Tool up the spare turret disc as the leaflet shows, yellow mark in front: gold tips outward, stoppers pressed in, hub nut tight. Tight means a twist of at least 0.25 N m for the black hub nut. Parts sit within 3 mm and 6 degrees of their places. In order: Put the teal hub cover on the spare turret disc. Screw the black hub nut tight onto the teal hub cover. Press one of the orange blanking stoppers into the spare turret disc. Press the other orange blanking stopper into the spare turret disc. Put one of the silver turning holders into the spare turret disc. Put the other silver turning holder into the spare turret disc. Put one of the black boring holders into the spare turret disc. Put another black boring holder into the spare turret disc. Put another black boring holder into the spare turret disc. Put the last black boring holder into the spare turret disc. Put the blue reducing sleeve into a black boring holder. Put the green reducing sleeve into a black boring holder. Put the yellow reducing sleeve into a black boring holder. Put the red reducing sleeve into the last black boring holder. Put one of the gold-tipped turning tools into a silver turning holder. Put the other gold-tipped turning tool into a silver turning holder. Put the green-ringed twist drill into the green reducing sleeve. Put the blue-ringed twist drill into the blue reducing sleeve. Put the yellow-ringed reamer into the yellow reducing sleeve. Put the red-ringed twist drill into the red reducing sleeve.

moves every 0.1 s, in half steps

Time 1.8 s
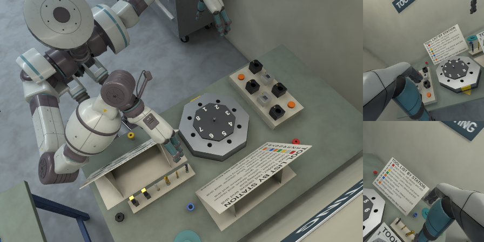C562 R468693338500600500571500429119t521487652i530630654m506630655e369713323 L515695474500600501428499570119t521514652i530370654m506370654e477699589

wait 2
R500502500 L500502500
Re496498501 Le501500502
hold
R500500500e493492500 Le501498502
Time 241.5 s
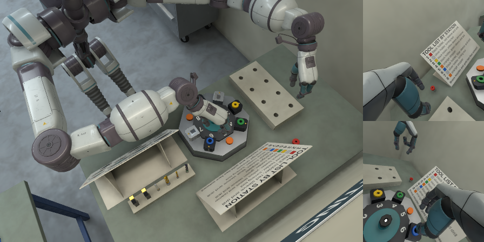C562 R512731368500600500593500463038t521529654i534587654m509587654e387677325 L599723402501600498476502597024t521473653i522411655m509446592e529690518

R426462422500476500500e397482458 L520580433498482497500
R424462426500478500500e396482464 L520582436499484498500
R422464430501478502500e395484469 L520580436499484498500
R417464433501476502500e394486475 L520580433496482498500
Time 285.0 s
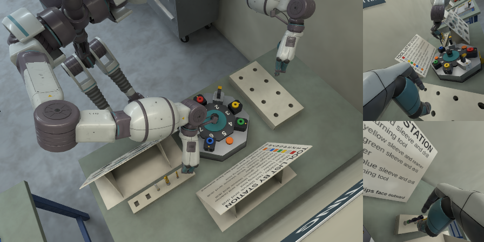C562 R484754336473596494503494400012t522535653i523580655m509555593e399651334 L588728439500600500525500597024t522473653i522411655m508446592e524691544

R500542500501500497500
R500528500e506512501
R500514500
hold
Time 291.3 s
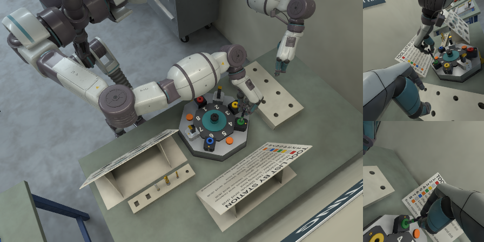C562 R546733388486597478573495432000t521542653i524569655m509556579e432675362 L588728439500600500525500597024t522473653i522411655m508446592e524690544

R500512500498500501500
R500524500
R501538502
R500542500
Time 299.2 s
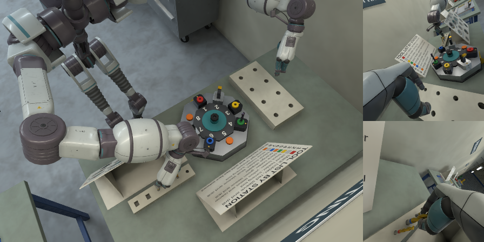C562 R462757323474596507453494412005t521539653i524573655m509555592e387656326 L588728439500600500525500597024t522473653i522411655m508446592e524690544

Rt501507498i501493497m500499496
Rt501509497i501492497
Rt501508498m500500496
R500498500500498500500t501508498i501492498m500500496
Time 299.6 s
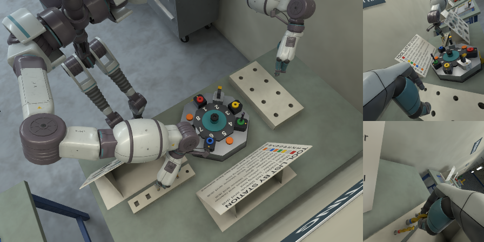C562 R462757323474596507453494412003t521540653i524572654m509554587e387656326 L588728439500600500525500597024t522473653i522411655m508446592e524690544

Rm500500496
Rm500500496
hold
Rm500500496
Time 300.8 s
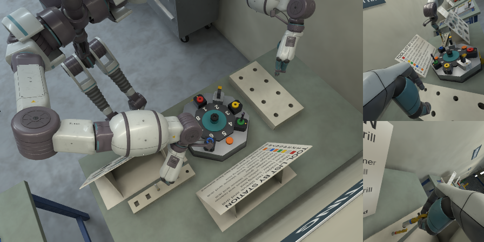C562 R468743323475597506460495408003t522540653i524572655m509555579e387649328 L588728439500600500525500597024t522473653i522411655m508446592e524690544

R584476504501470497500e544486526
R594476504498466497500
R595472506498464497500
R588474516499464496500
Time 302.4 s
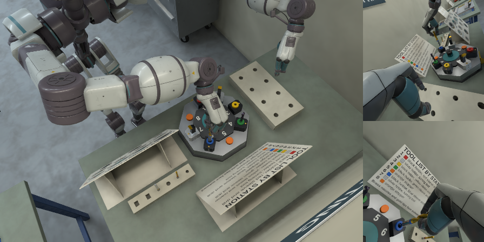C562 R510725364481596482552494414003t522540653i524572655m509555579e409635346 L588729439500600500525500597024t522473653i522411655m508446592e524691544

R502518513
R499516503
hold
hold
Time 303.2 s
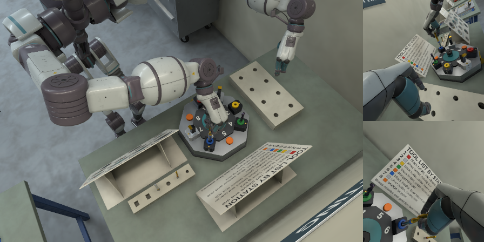C562 R510728365480596482552495415003t522540653i524572655m509555579e410636346 L588728439500600500525500597024t522473653i522411655m508446592e524691544

hold
hold
hold
R501502502499498498500
R502504499
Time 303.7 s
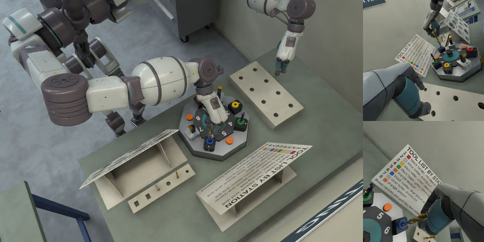C562 R510728365481596482553494415003t522540653i524572655m509555579e410636346 L588728439500600500525500597024t522473653i522411655m508446592e524691544

R502504499499498498500
R500502500
R500504500
R500508500
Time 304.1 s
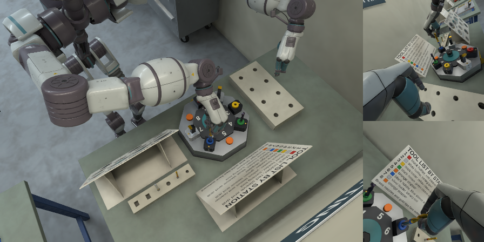C562 R510729365482596481553493416003t522540653i524572655m509555579e410637346 L588728439500600500525500597024t522473653i522411655m508446592e524691544

R500510500
R500508500
R500504500
hold
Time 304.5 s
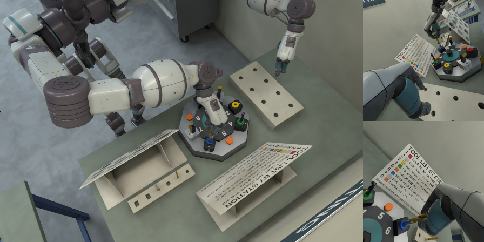C562 R510731365482596481553493416003t522540653i524572655m509555579e410638346 L588729439500600500525500597024t522473653i522411655m508446592e524691544

hold
hold
R500510500
R500524500
R500538500500502500500e512516504
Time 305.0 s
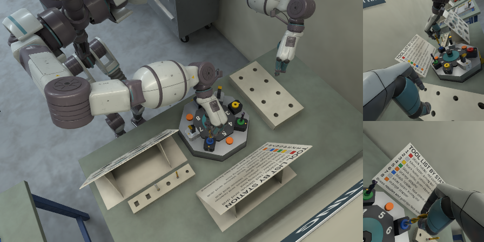C562 R510733365482596481553493416003t522540653i524572655m509555579e411640346 L588728439500600500525500597024t522473653i522411655m508446592e524691544

R500542500
R501534502
R498528501
hold
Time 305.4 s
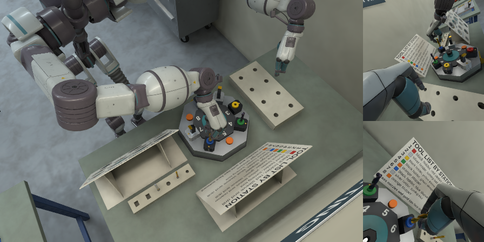C562 R510741365482596481553493415003t522540653i524572655m509555579e413643346 L588729439500600500525500597024t522473653i522411655m508446592e524690544

R500500500
R500500500
hold
R500502500t501506498i501494498
Rt500502500i500498500
Rt500499500i500501500
hold
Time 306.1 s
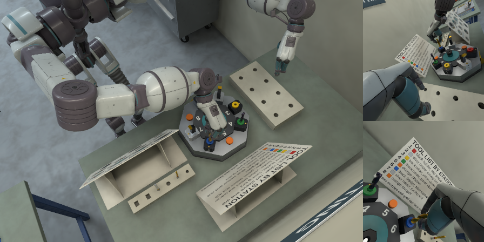C562 R510741365482596481553493415005t521539653i524573655m509555579e413644346 L588728439500600500525500597024t522473653i522411655m508446592e524690544

Rt500499500i500501500
Rt500499500i500501500
Rt500497500i499503500
Rt501493500i499508500m500500502
Rt500494500i499508500m500500505
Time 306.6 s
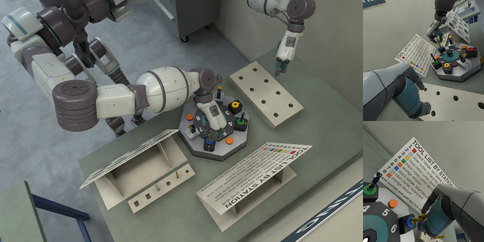C562 R510741365482596481553493415013t522534653i523579655m509555580e413644346 L588728439500600500525500597024t522473653i522411655m508446592e524690544

Rt500497500m500497507
Rt500501501m500499508
Rm500501505
R500496500t500503500i500497500m499501507
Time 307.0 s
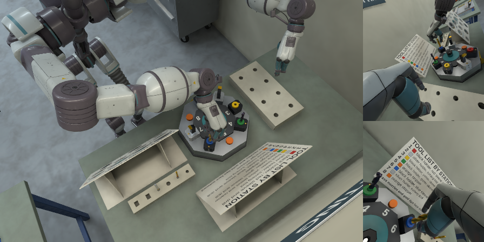C562 R510741365482596481553493415015t521534654i523582655m509554589e413644346 L588728439500600500525500597024t522473653i522411655m508446592e524690544

R500482500t500503499m499500505
R500464500t500506499i501494499m500500501
R499448498t500501500i500498500m500500501e489466502 Le501500502
R495442496t500504499i501496499m500500499
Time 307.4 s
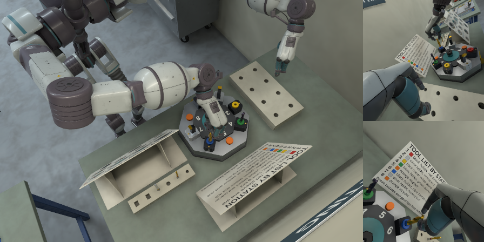C562 R510733364482597481553493415008t522538653i523578655m509554592e411640346 L588729439500600500525500597024t522473653i522411655m508446592e524690544

R486456490500506500500t500499500i500502500m500500501
R474476479500514500500
R458500463502522499500e475498481
R445512450502528496500e468504473
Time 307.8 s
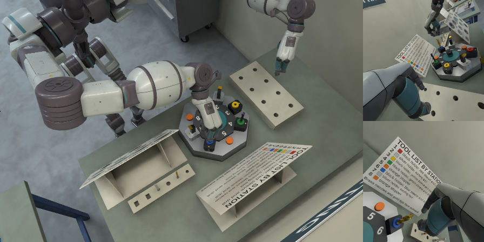C562 R503729359481597484542493409009t522537653i524579655m509554593e406636343 L588729439500600500525500597024t522473653i522411655m508446592e524690544

R438518443503532498500e463508470
R432518442502536499500e464508471
R432518442500536500500e460512469
R432518442500536500500e462510472
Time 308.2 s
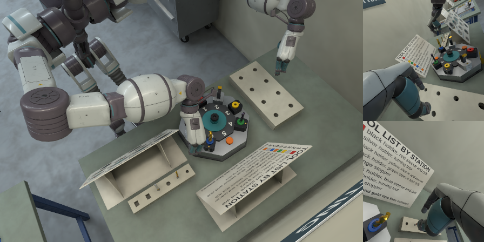C562 R489733347480597490517494402009t522537653i524579655m509554593e398638337 L588728439500600500525500597024t522473653i522411655m508446592e524690544

R432522442501536502500e461518471
R435514440501536502500e461512474
R431522440502536503500e462514475
R431520440502536503500e463514477
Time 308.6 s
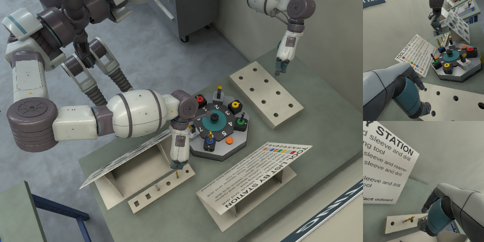C562 R474737335477597497491495401009t522537653i524579655m509554593e389641330 L588729439500600500525500597024t522473653i522411655m508446592e524690544

R432520442501536502500e460516476
R434516441499536503500
R432518442501534504500
R436518444501532504500
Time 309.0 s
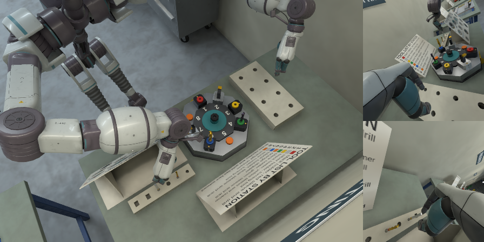C562 R459741322476597504465495406009t522537653i524579655m509554593e379645325 L588728439500600500525500597024t522473653i522411655m508446592e524690544

R447520454499528506500e474516486
R459524465499522506500e488510493
R478526481499514503500
R492524491
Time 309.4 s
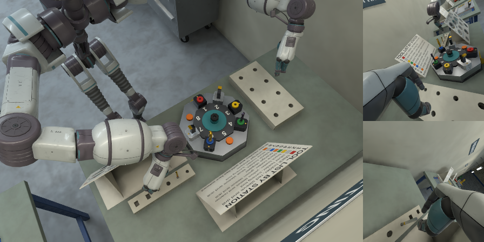C562 R452746316475597507453494412009t522537653i524579655m509554593e374648323 L588728439500600500525500597024t522473653i522411655m508446592e524690544

R498518497
R499506498
hold
hold
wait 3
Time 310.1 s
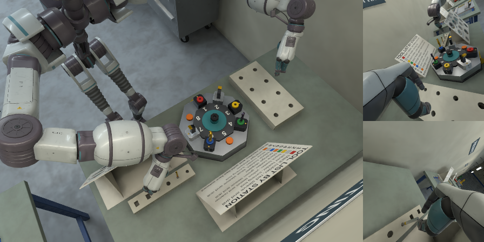C562 R452748316475597507453494412009t522537653i524579655m509554593e375650322 L588728439500600500525500597024t522473653i522411655m508446592e524690544

R500516500501500502500
R500532500
R500548500
R502552499
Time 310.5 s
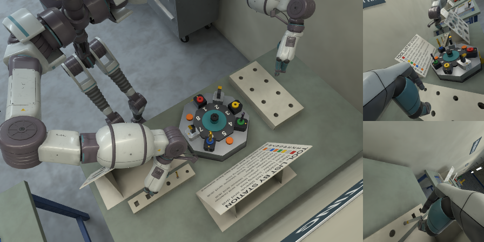C562 R451753316474596508453494412009t522537653i524579655m509554593e376653322 L588728439500600500525500597024t522473653i522411655m508446592e524690544

R500544500e510522501
R501528502e508512502
R501512502e507500503
Re503502501
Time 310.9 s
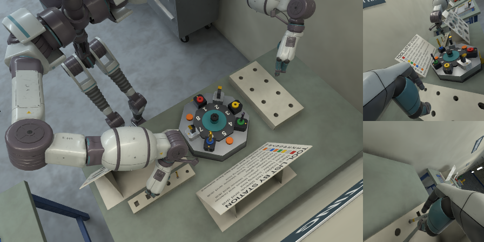C562 R452760316474596508453494412009t522537653i524579655m509554593e378656323 L588729439500600500525500597024t522473653i522411655m508446592e524690544

hold
hold
Ri500499500
Rt500504500i500496500
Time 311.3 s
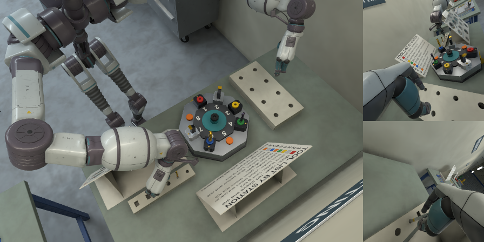C562 R452760316474596507453494412009t522537653i524579655m509554593e378656322 L588728439500600500525500597024t522473653i522411655m508446592e524690544

hold
Ri500496500
Rt500503500i501496500
Ri501496500
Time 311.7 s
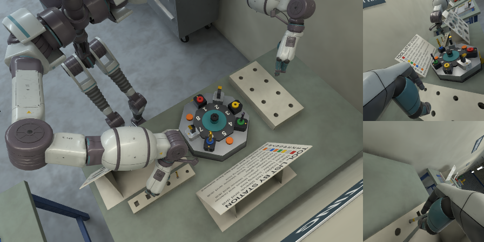C562 R452760316474596507453494412003t522541653i524574655m509554593e378656322 L588728439500600500525500597024t522473653i522411655m508446592e524690544

Rt499503500i500496500
Rt499503500i500496500
Rt500503500i500496500
Rt500501499i500498499
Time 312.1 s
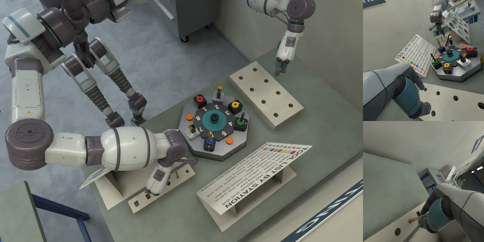C562 R452760316474596507453494412000t521543653i524571655m509554593e378656322 L588728439500600500525500597024t522473653i522411655m508446592e524690544

R500498500t501505499i501495498m500500497
R500484500t501508498i501492497m500499496
R500466500t501508498m500500496
R500450500t501509497i501491497m500500496
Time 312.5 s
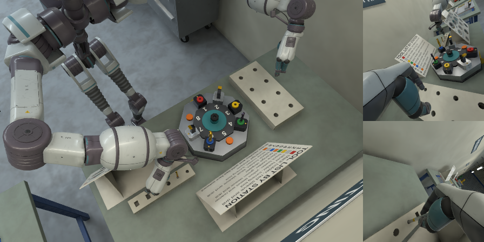C562 R452757316474596507453494412000t521544653i524570655m509554589e377655322 L588729439500600500525500597024t522473653i522411655m508446592e524690544

R501436502m500500496e489464502
R508418504500498500500t501508498m500500496e486452504
R517408508500494500500m500500496e493450507
R534410515502488499500e504450514
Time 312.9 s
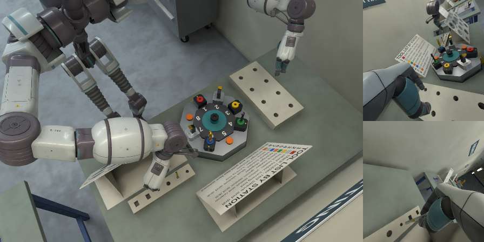C562 R453740317475596507455494411000t521544653i524570655m509554584e374646323 L588728439500600500525500597024t522473653i522411655m508446592e524690544

R554422526501482497500m500500496
R574442535501474497500
R587462540502470496500e549478527
R594482543501468494500m500501498e555488528
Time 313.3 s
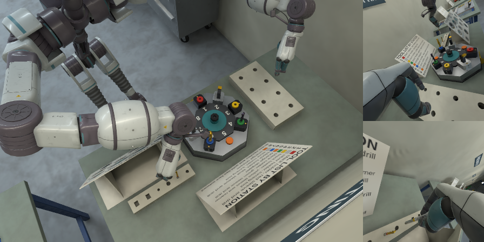C562 R468728323476597504471496404000t521544653i524570655m509554580e382639328 L588728439500600500525500597024t522473653i522411655m508446592e524690544

R596490542499466496500e558496529
R595498545499466496500e559500530
R596498546500466493500e557500531
R591500550501466494500e552502530
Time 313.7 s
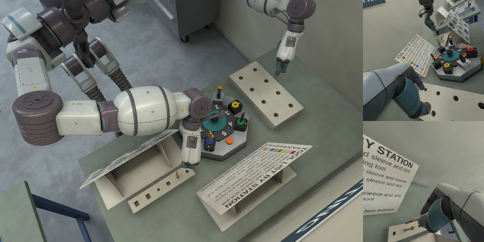C562 R489727333478598498495497400000t521545653i524570655m509555579e395639335 L588729439500600500525500597024t522473653i522411655m508446592e524690544

R589496553499464496500e550502531
R585498561498464494500e548500533
R579498567498464494500
R574494571499464496500
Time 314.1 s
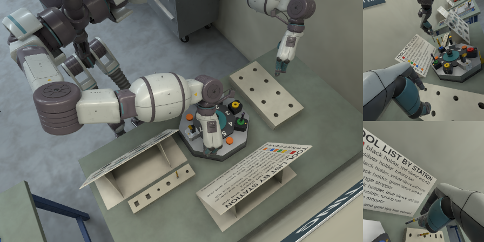C562 R507725345482598492521496402000t521545653i524570655m509555579e406638342 L588728439500600500525500597024t522473653i522411655m508446592e524689544

R569502577499464498500e540506531
R565498582498464497500e542494537
R561498587499464498500e538496535 Le501506497
R554496591499464498500e535496534
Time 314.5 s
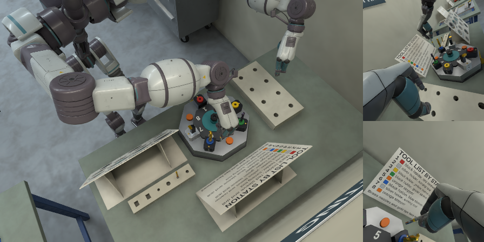C562 R522725362485598487546495411000t521545653i524570655m509555579e415638350 L588728439500600500525500597024t522473653i522411655m508446592e524690544

R545502595497464499500e534502533
R541496597497466499500e532494536
R537502598498466501500e532498536
R536500601498466501500e534498540
